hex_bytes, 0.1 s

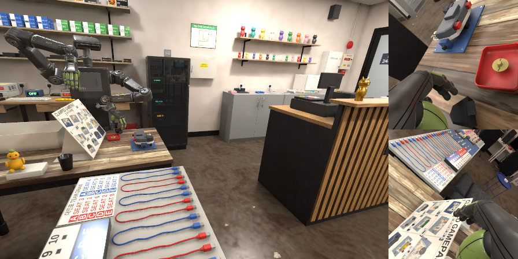R -710 137 1131, 0 100 0, 41 0 -91, 96, tips 15 -12 123, 21 106 124, 4 106 125, -13 107 122, -28 104 102. L -560 455 1318, 0 100 -1, -94 0 34, 60, tips 15 -9 124, 24 -85 126, 6 -84 125, -10 -40 66, -22 -39 59. Base. Camera 1244, 1 32 95, 100 -4 0

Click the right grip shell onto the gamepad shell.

8008008008008008000008008008008008008008008008008008008008008008008008008008008008005E7800800800800800800800800800800800800800800800800800800
